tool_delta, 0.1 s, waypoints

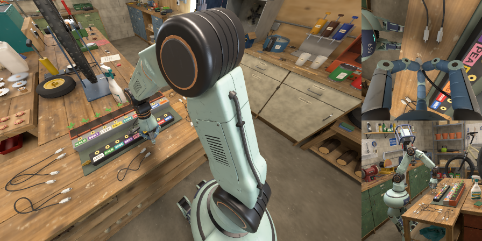R -144 547 314, 10 97 -23, -40 25 88, 8, tips 0 -13 131, 10 5 132, -10 5 132. Base. Camera 1509, 0 78 63, 100 0 0

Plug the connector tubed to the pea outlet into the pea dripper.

R496500465493505489492t500506497i490496493m510495492 B500500500
